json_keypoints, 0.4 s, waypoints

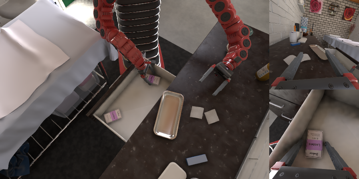R 460 18 25, 21 44 -87, 90 -44 0, 80. L 657 250 242, 61 -79 -7, -75 -61 25, 80. Camera 918 -109 941, -39 0 -92, 12 99 -5
{"right": {"points": [434.6, -34.3, 129.5, 414.9, 39.9, 24.6, 504.8, -3.7, 24.4]}, "left": {"points": [584.0, 344.5, 250.7, 619.6, 219.6, 254.8, 695.0, 280.3, 229.6]}}

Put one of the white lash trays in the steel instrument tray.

{"right": {"points": [435.1, -31.7, 124.2, 416.3, 42.6, 19.2, 506.1, -1.2, 19.7]}, "left": {"points": [583.9, 344.3, 250.8, 619.4, 219.3, 254.9, 694.9, 280.0, 229.8]}}
